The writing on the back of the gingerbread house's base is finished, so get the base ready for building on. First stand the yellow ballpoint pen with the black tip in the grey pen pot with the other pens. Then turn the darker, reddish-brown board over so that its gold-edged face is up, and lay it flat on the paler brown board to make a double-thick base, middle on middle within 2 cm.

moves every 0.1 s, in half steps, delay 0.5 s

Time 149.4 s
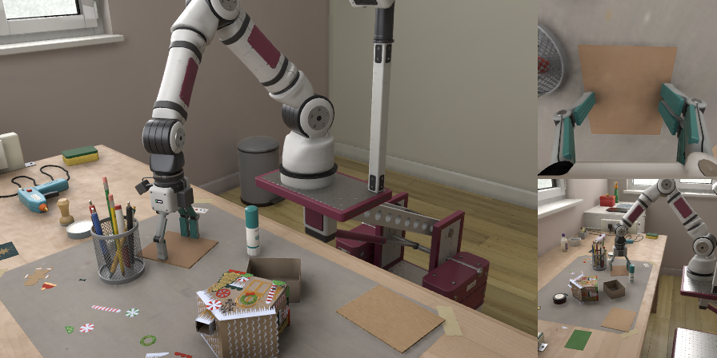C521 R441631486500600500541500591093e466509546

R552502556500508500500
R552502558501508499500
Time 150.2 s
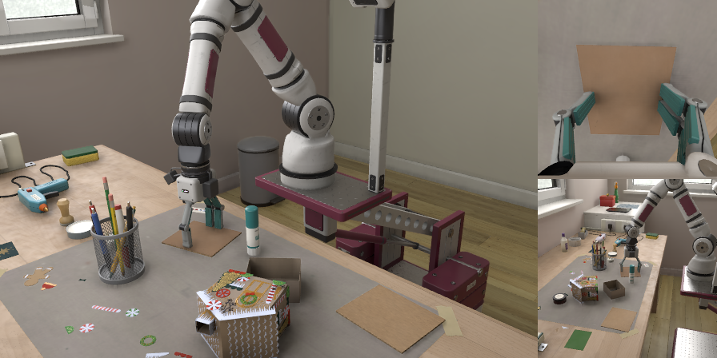C521 R455631499500600500549500587093e474501551

R572502519501512499500
R574502503501514499500
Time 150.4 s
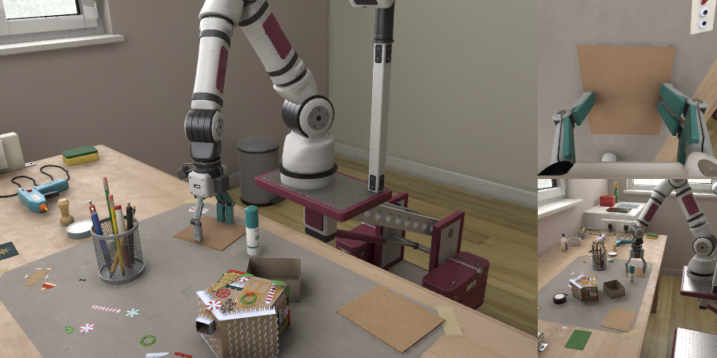C521 R461631505500600500552500586093e478498553

R574502489501514499500
R572502476501512499500
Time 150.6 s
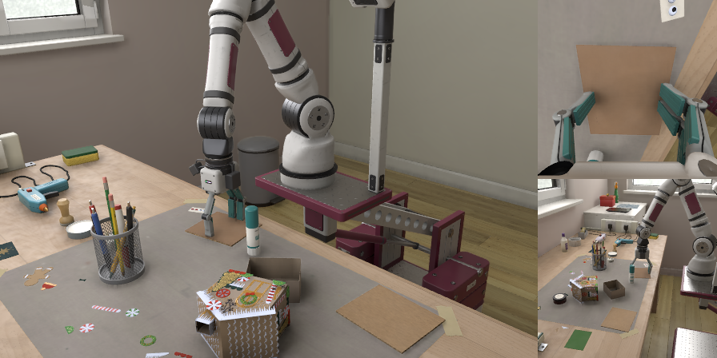C521 R467631510500600500556501583093e483496555

R568502467499510499500
R563502461499510499500
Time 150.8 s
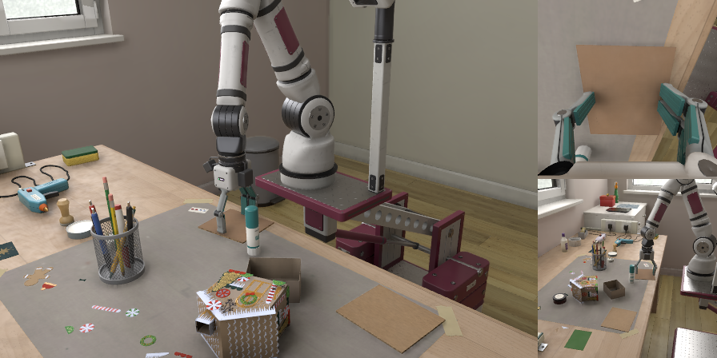C521 R473631512500600500558500581093e487493555

R563502455500510497500
R560502452501508499500
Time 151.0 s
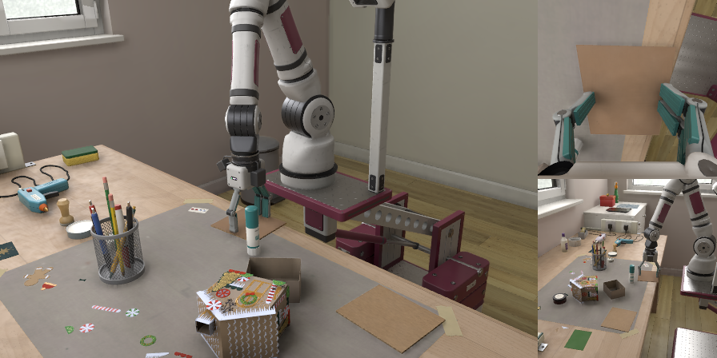C521 R482631512500600500563500577093e492492554

R560502450500508500500
R558502448499508499500
